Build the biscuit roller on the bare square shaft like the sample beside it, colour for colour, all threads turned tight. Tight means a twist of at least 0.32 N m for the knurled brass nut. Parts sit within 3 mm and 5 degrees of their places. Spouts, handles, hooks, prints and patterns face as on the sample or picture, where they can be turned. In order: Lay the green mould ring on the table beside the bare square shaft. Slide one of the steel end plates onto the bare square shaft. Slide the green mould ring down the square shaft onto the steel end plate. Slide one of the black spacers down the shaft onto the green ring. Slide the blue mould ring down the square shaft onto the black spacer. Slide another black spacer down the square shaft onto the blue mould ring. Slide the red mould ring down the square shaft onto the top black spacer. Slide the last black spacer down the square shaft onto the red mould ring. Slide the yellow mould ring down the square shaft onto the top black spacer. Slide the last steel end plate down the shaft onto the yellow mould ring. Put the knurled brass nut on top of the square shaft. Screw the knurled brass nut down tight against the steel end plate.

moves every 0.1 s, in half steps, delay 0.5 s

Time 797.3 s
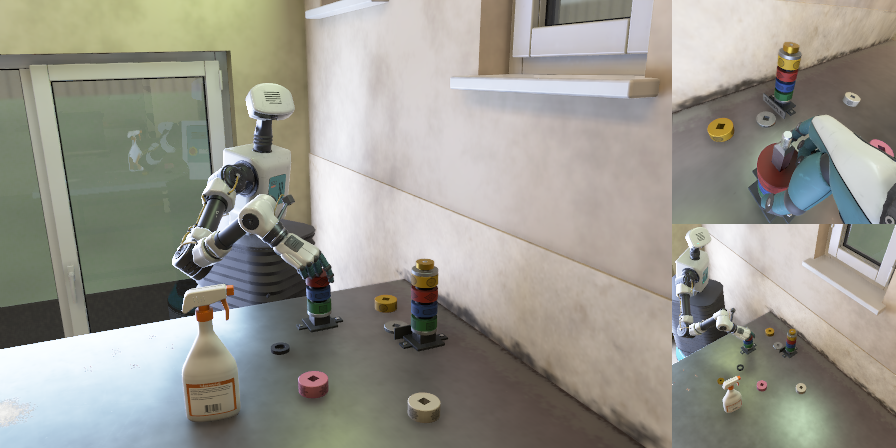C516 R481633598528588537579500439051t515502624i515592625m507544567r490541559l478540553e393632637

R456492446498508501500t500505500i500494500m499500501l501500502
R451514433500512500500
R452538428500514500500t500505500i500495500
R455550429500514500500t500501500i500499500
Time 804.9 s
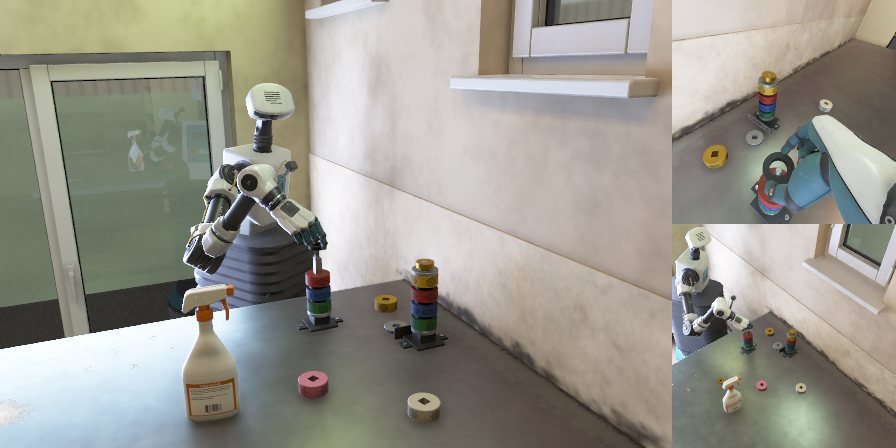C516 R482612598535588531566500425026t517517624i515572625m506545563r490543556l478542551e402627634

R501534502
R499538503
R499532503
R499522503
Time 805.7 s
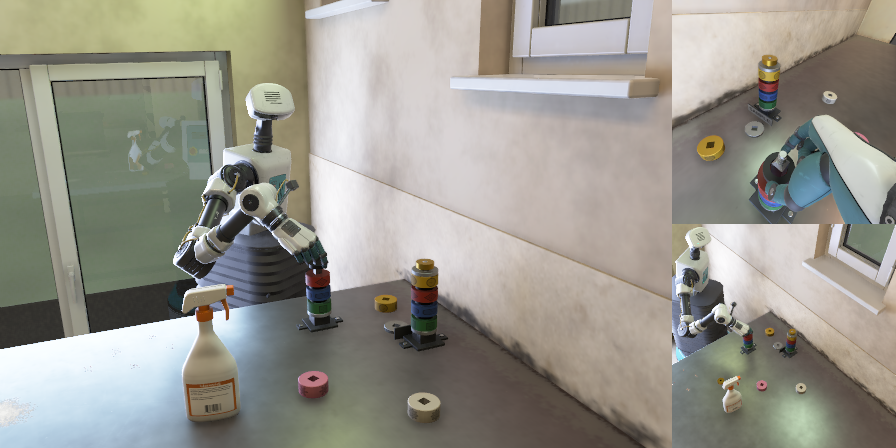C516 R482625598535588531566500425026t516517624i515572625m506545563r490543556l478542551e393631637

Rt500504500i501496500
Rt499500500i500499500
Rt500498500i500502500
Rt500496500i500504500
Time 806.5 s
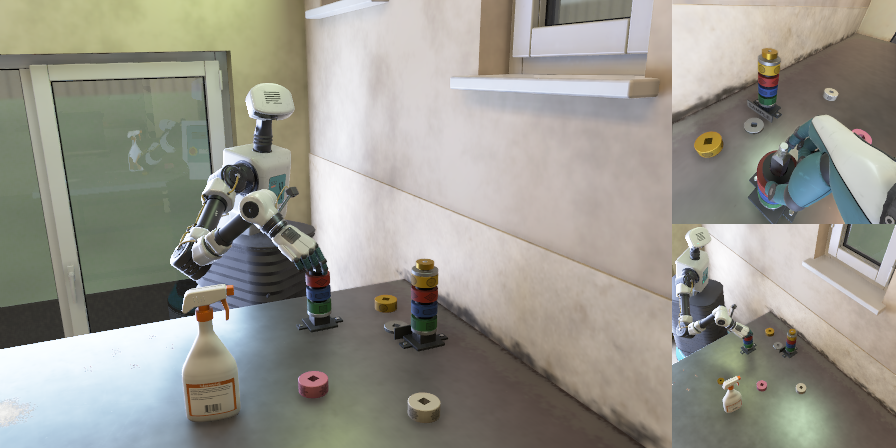C516 R482628598536588531566500425027t516516624i515573625m506545563r490543556l478542551e392632637

R496488500t500491500i500509500m500500505r500497504l501498504
R488474492t500490500r500498504
R488452492498492501500m500500502r500499504l501499503
R501430502496482501500
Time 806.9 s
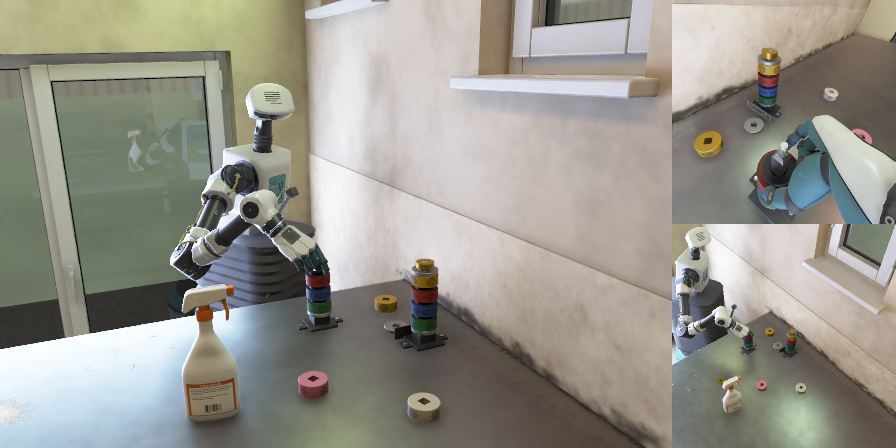C516 R482628598536588531566500425037t516510624i515581625m506544566r490542558l478541552e392632637

R526430518494472502500r500500502l500500501
R552448532494466502500
R571476542494462502500
R580500543496460500500
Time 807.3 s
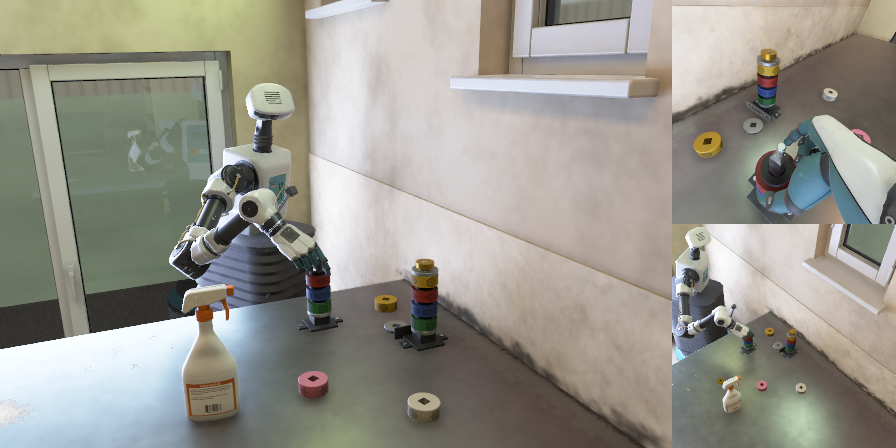C516 R481626597536588531566500425049t515503625i515591625m506544573r490540563l478539557e391630637

R580522538496460500500
R581538534497460499500
R578552533499460498500
R575560530499462498500
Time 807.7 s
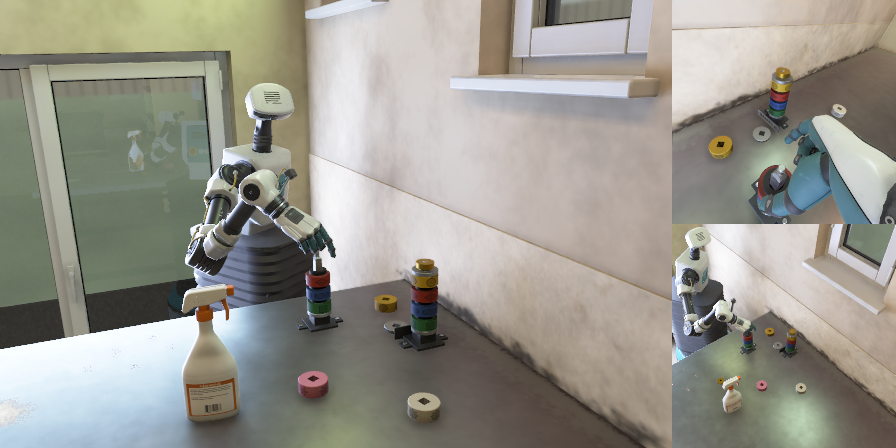C516 R485615599529589534578499437053t515500624i515593625m506544574r490540566l478539559e407629634

R570564527500462500500
R567564526502462499500
R562564528503462501500
R557564532501462504500
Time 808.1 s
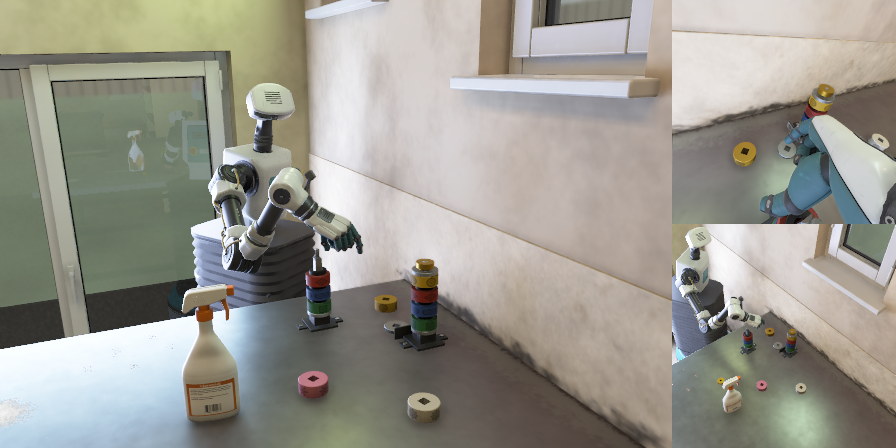C516 R501619607519590539592497462053t515500624i515593625m506544574r490540566l478539559e430631639

R549560535501462504500
R541556536501466504500
R530546529501476504500
R518536521
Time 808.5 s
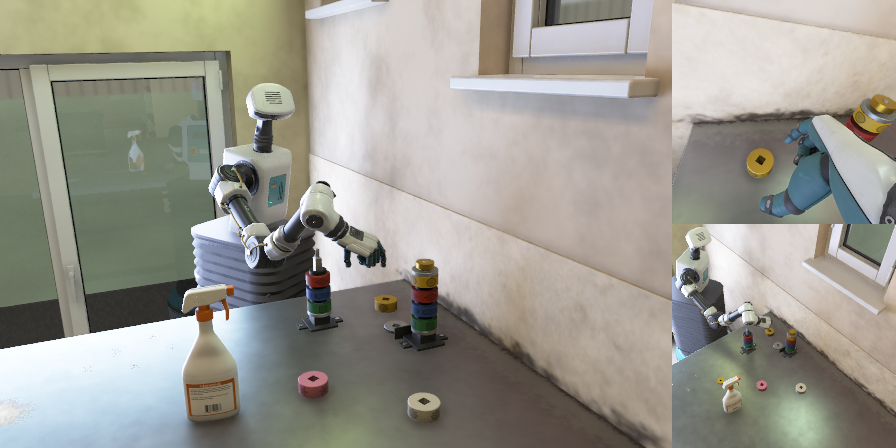C516 R515632612508590544599497489053t515500624i515593625m506544574r490540566l478539559e444630646

R508524510
hold
hold
R500496504
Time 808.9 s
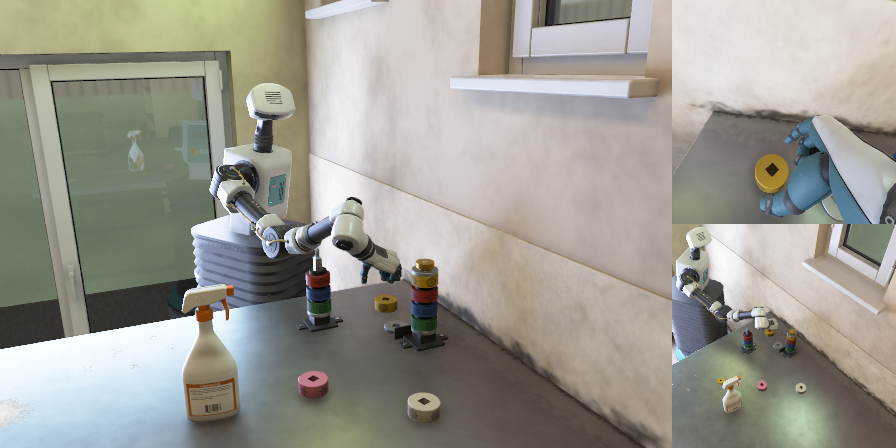C516 R525645619493589546599499515053t515500624i515593625m506544574r490540566l478539559e456623650

hold
hold
hold
R499508503
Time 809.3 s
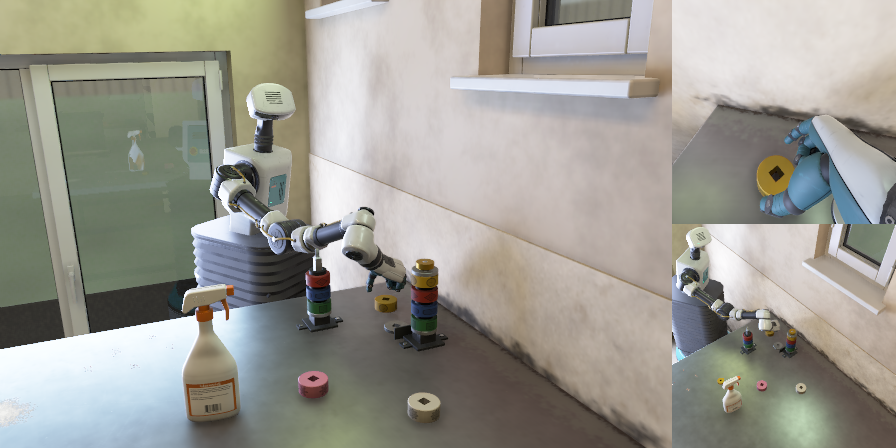C516 R528651621490588546598500520053t515500624i515593625m506544574r490540566l478539559e459622652

R500522504
R500536504
R500542504
R498536505
R498526505
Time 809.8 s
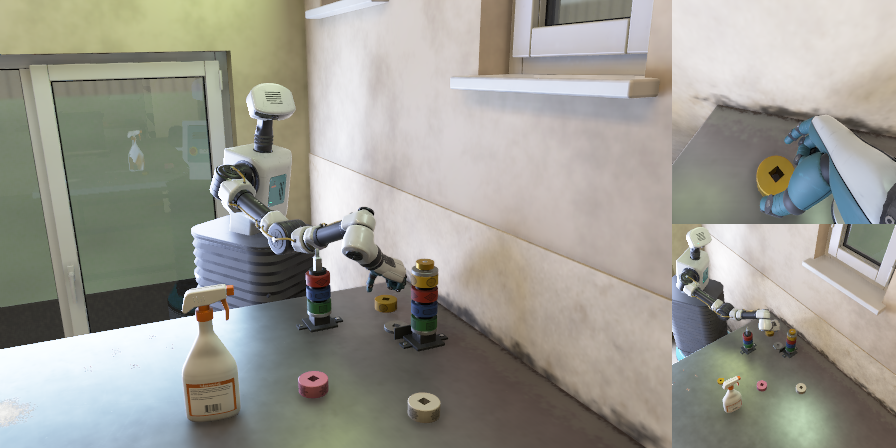C516 R528651621491588546598500520053t515500624i515593625m506544574r490540566l478539559e459622652

R497512503
hold
R499496503
Rt500505500i500494500
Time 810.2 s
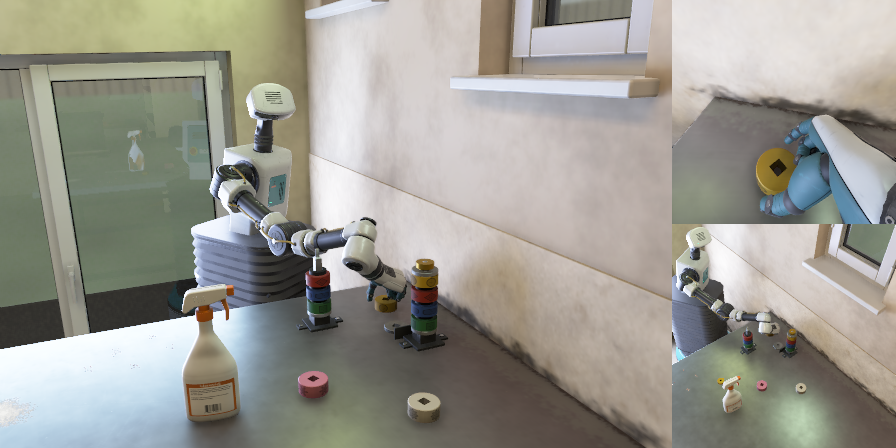C516 R528659621490588546598500520053t515500624i515593625m506544574r490540566l478539559e459623653

hold
Rt500505500i500494500
Rt500505500i500494500
Rt500505500i500494500
Rt500504500i500495500
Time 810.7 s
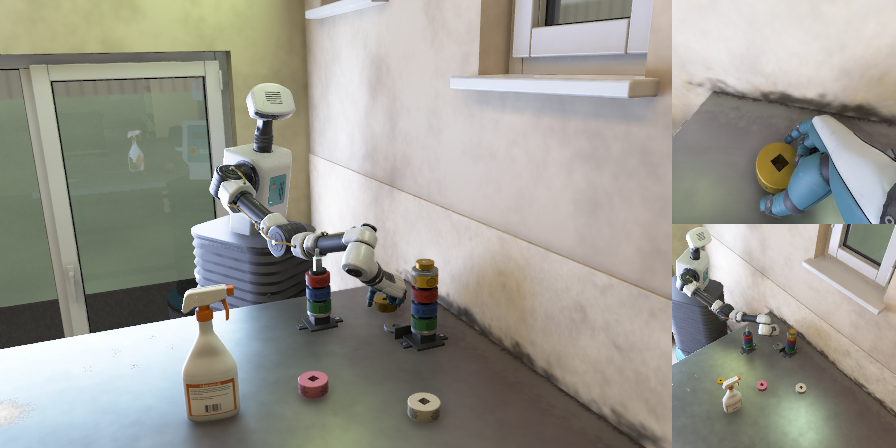C516 R528662621491588546598500520053t515500624i515593625m506544574r490540566l478539559e459624653

Rt500501500i500499500
Rt500508500i501492500m500500499r500500499l501500499
Rt500516499i501484499m500500497r500500497l501500497
Rt501521498i502479497
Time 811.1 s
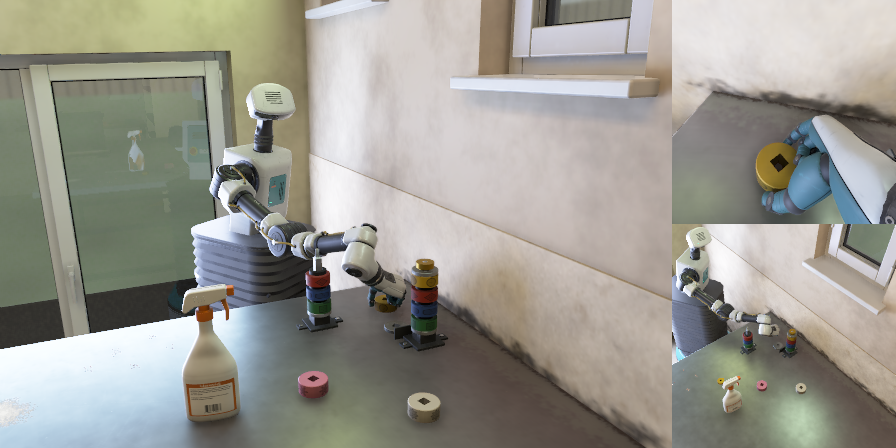C516 R528662621491588546598500520043t515506624i515585625m506544574r490540566l478539559e459624653

Rm500500497r500500497l501501497
Rt502522498i502479497m500500497r500500497
Rm500500497l501501498
Rm500500497r500500497l500500498
hold
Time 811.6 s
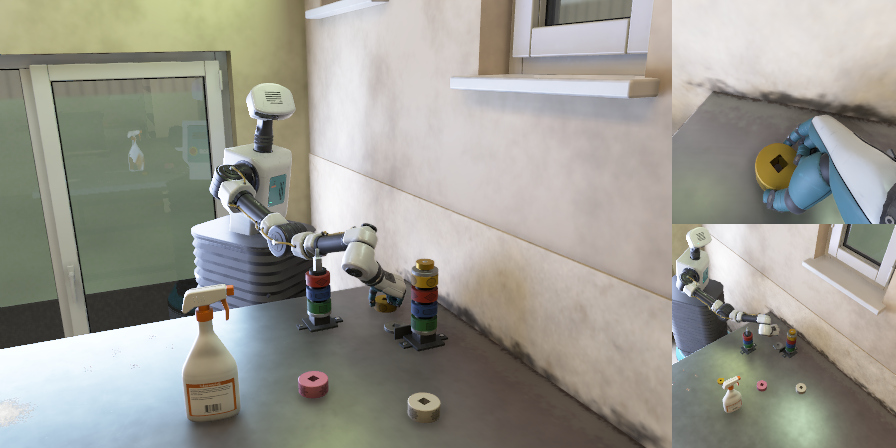C516 R528662621491588546598500520039t515509624i515582625m506544573r490540565l479539558e459624653

Rt501522497m500500497r500501497l500500498
R500486504
R500470504m500500497r500501498l500501498
R493446498499504498500
R481426490499512498500
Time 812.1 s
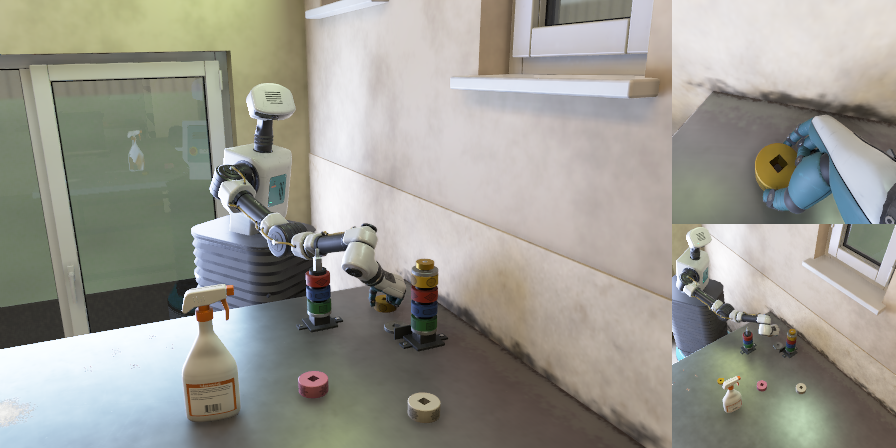C516 R528662621491588546598500520038t515509625i515581625m506544567r490540560l479540554e459624653

R466412478499522498500m500501499r500501499l500501499
R455402470500530496500
R443398468500536496500
R438400470500538496500r499502499
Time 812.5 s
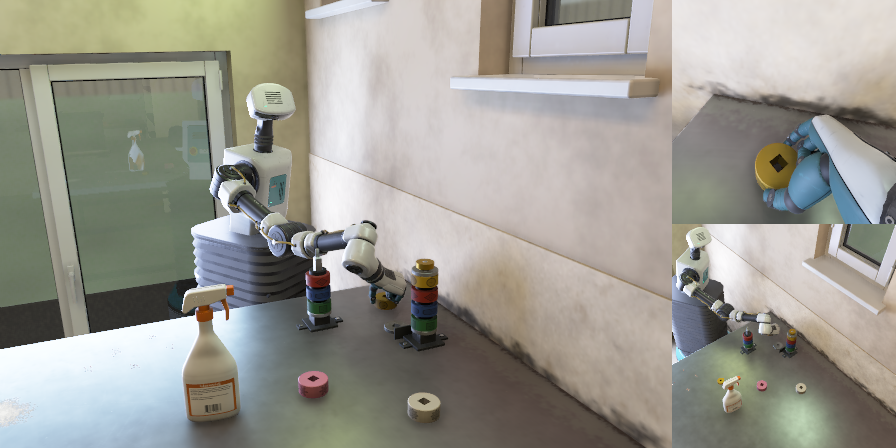C516 R529659621491588546598500519038t515510624i515581625m506544564r490541557l478541552e459624653

R436402472501538497500
R435402473501538497500
R433400476503540497500
R431404476504540499500
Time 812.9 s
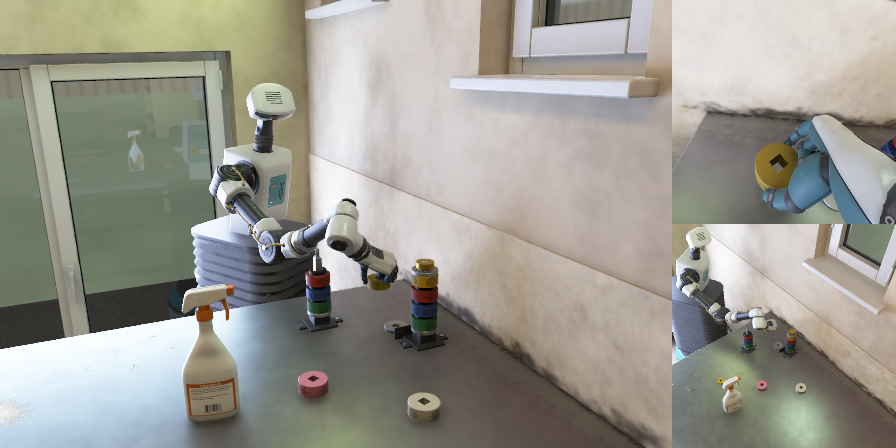C516 R522641616501589546600498503038t515510624i515581625m506545563r490542556l478542551e452628650

R429410475504538500500
R423418475503538501500
R420446474501536504500
R421480472503532507500
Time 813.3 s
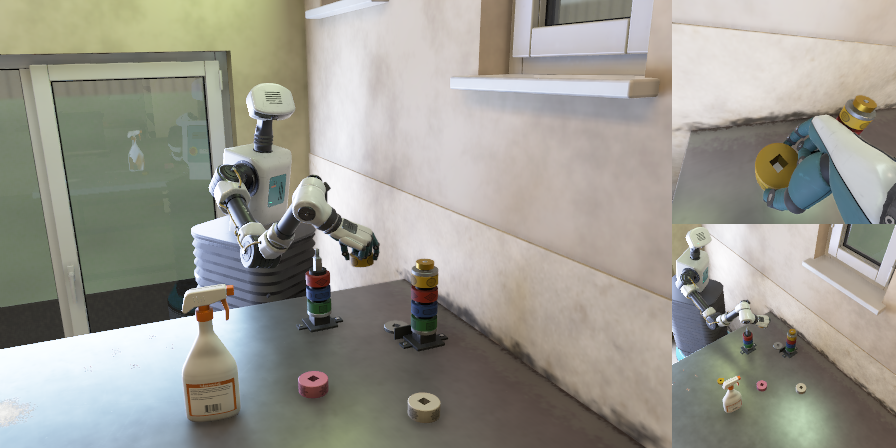C516 R509622609515589544597496476038t515510624i515581625m506545563r490543556l478542550e440630643

R435504473503522507500
R451508478
R470504488
hold
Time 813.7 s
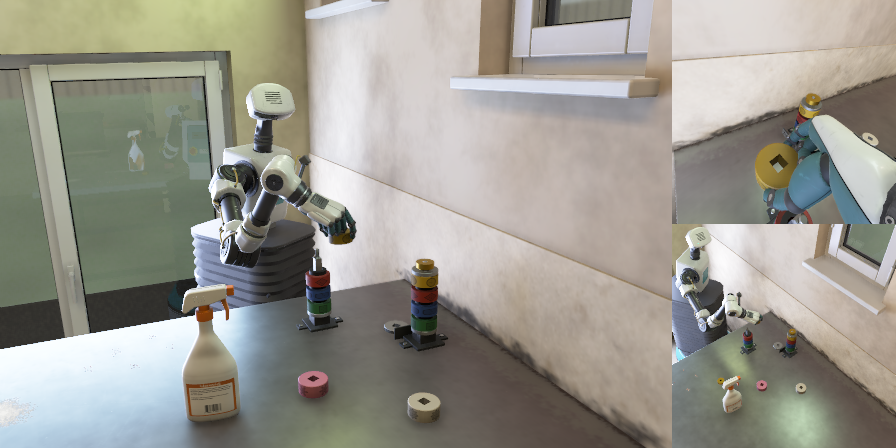C516 R495605604527588540587496450038t515510624i515581625m506545563r490543556l478542550e426625635

hold
hold
hold
R499502503
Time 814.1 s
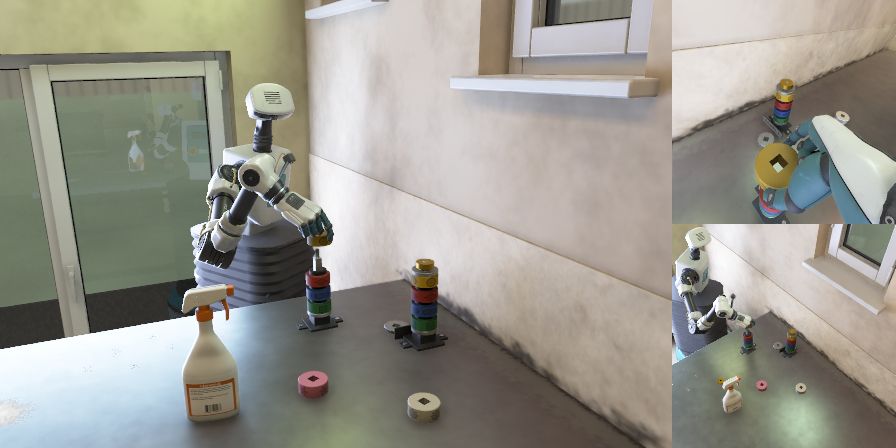C516 R483606598528588537579500439038t515510624i515581625m506545563r490543556l478542550e411623632

R499510503
R499514503
R499514503
R500520504
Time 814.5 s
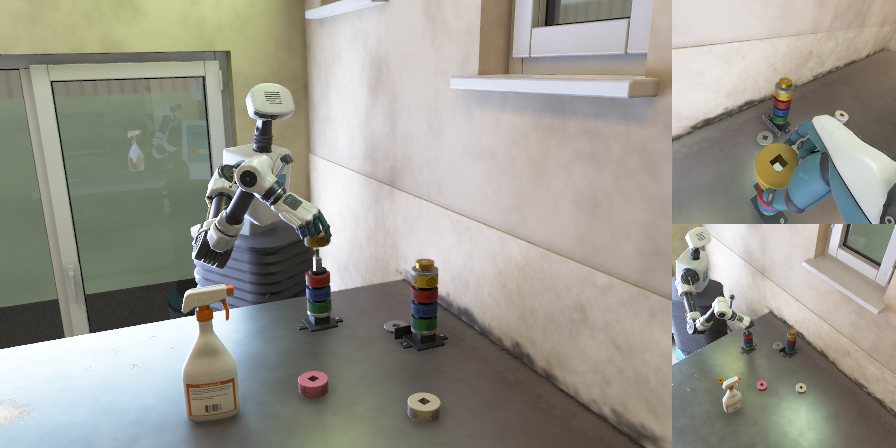C516 R482606598528588537580500439038t515510624i515581625m506545563r490543556l478542550e408623632

R500526504
R499526503
R499522503
R499520503
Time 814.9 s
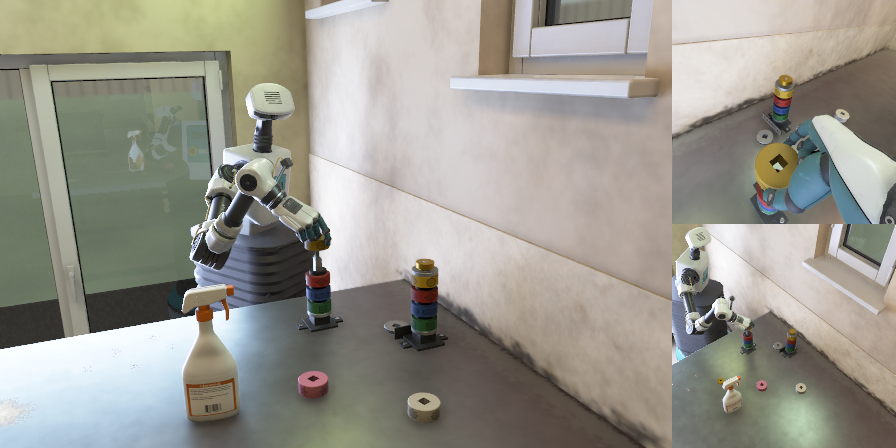C516 R482609598528588537580500439038t515510624i515581625m506545563r490543556l478542550e407624632

R500522504
R499526503
R499530503
R499524503
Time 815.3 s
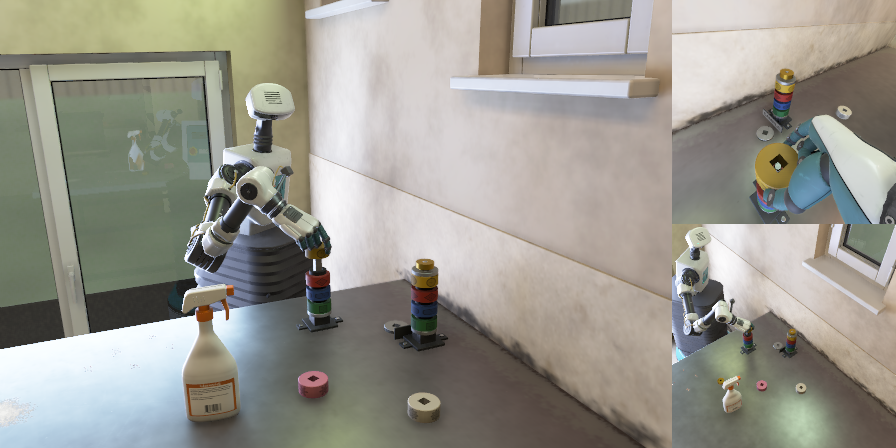C516 R482614598528588537580500439038t515510624i515581625m506545563r490543556l478542550e403626633

R499516503
hold
R501500504
hold
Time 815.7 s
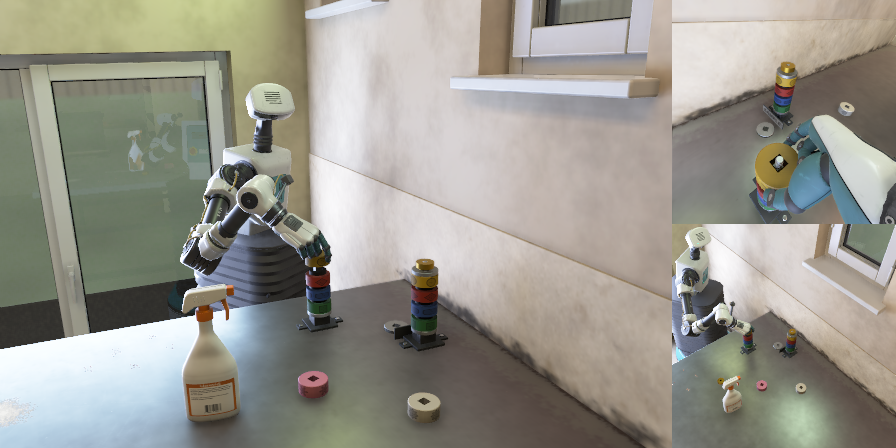C516 R482620598528588538580500439038t515510624i515581625m506545563r490543556l478542550e400628634

hold
R499498503
Rt501511499i500489499
Rt499500500i500499500
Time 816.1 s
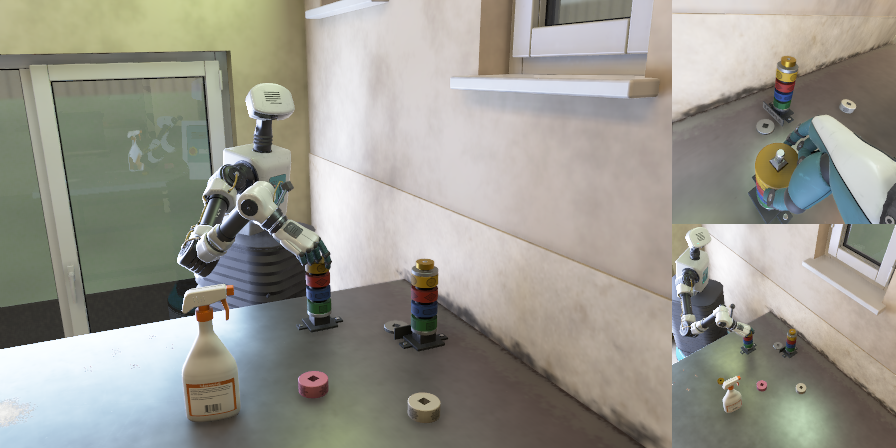C516 R482623598528588537580500439038t515510624i515581625m506545563r490543556l478542550e397629635

Rt500498500i500502500
Rt500496500i501504500
Rt500492500i500510500m500499503r500499502l500499501
Rm500499507r501496504l501498505
Rt500497500i500505500m500498507r500499505l500499504
Rm500500506r500499503l500500504
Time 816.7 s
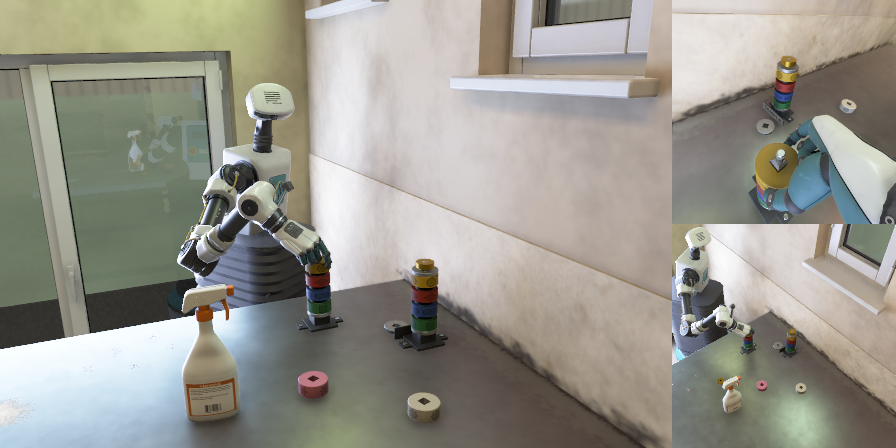C516 R482624598528588538580500439041t516508624i515582625m506545563r490543556l478542550e398629635

R497488499t499500500i500501500m500500505r500501504l501499504
R490476491r500501504
R493460492498508501500r500501503l501499503
R503448503499518503500r500500502
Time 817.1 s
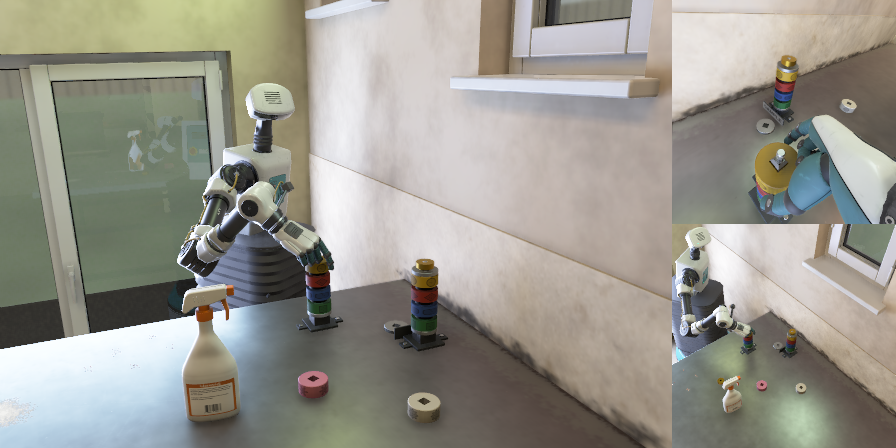C516 R482624598528588538580500439052t515501624i515592626m506544568r490540559l478540553e397629635

R523448515500528504500
R540458517501534502500r500499501
R552476513500538500500r500499501
R555490505499538498500
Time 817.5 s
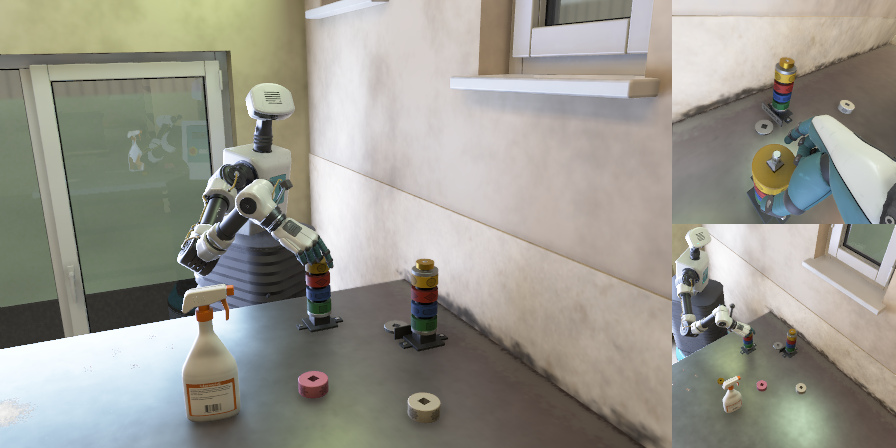C516 R481621596528588537579501439053t515500624i515593626m506543574r490541564l479539558e398628635

R556502496499538498500
R554512491499538498500
R553518489500540500500
R551524487500540500500
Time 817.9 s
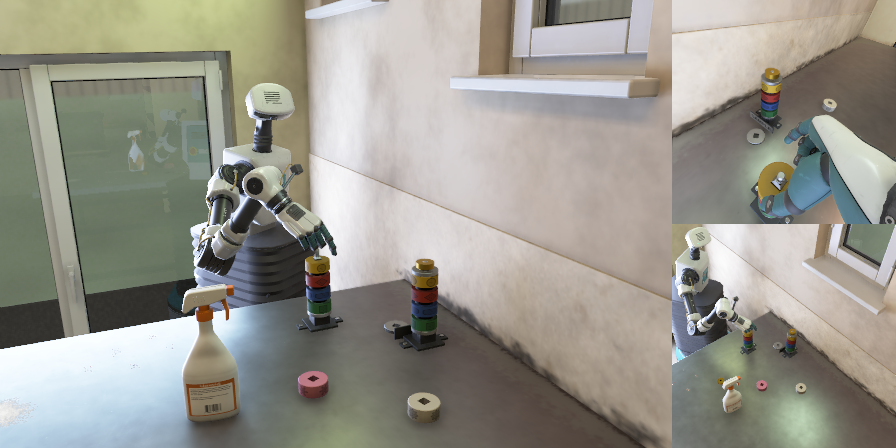C516 R486613598534589531566502424053t514500624i515593626m506543574r490541565l479539559e409629635

R551526487500538500500
R547530489498538501500
R545532490498538501500
R544536492498540501500
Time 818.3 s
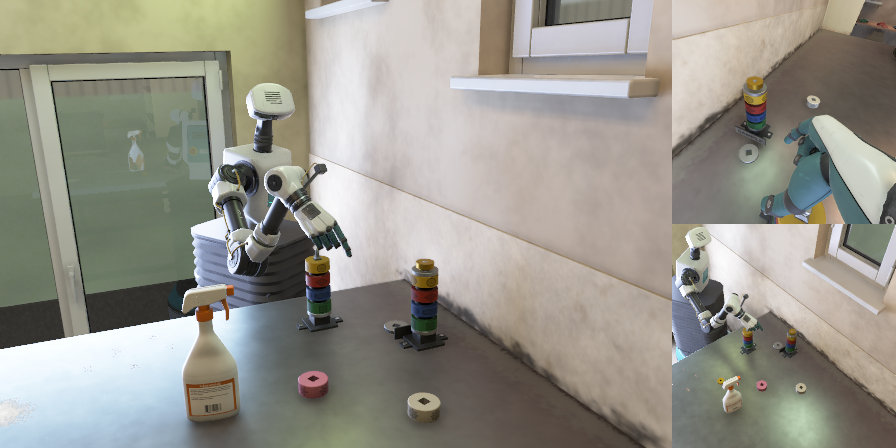C516 R498614596542588521543501410053t514500624i515593626m506543574r490540566l479539559e430635642

R542536493498540501500
R541540495497540499500
R538540499497538497500
R534544500499538496500
